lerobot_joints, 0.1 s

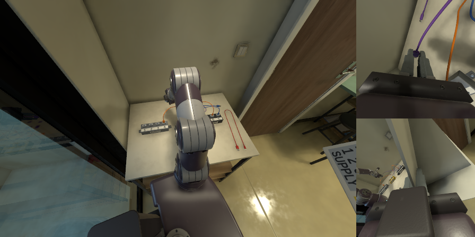R joints 41 20 21 90 -109 -92 77, 467 -264 335, 43 87 -22, 72 -48 -49, 7. L joints 78 12 48 81 107 -12 -6, 123 700 130, -8 60 -80, 4 -80 -60, 14. Torso joints 710. Base. Head 70 52. Camera -33 72 739, 21 58 -79, 94 -34 0
{"right_j1.pos": 41.1, "right_j2.pos": 20.3, "right_j3.pos": 21.1, "right_j4.pos": 90.0, "right_j5.pos": -109.3, "right_j6.pos": -92.4, "right_j7.pos": 76.9, "right_grip.pos": 8, "left_j1.pos": 78.0, "left_j2.pos": 12.3, "left_j3.pos": 47.7, "left_j4.pos": 81.0, "left_j5.pos": 107.2, "left_j6.pos": -12.2, "left_j7.pos": -5.5, "left_grip.pos": 15, "t1.pos": 710.0, "forward.pos": 0.0, "left.pos": 0.0, "turn_left.pos": 0.0, "pan.pos": 69.9, "tilt.pos": 52.0}

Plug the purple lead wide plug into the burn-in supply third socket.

{"right_j1.pos": 41.2, "right_j2.pos": 20.5, "right_j3.pos": 21.2, "right_j4.pos": 90.0, "right_j5.pos": -108.8, "right_j6.pos": -92.9, "right_j7.pos": 76.3, "right_grip.pos": 0, "left_j1.pos": 89.2, "left_j2.pos": -6.5, "left_j3.pos": 72.2, "left_j4.pos": 72.1, "left_j5.pos": 98.5, "left_j6.pos": 3.5, "left_j7.pos": 4.6, "left_grip.pos": 0, "t1.pos": 710.0, "forward.pos": -0.1, "left.pos": -0.1, "turn_left.pos": 0.0, "pan.pos": 69.9, "tilt.pos": 52.0}
